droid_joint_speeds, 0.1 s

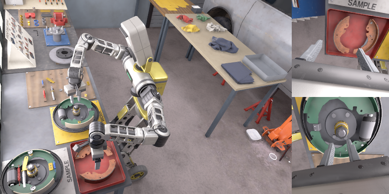R joints 111 9 -102 83 -68 83 -35, 442 19 160, 0 1 -100, 96 28 1, 32. L joints 126 72 -112 86 -80 103 9, 421 454 206, 0 0 -100, -7 -100 0, 90. Torso joints 363. Base. Camera 572 998 1165, -38 -62 -68, -91 36 18

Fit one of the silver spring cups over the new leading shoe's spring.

[-0.07, 0.76, -0.04, 0.59, -0.20, -0.03, -0.68, 0.71, 0.00, 0.00, 0.00, 0.01, 0.00, 0.00, 0.01, 0.18, 0.000, 0.000, 0.000, 0.00]
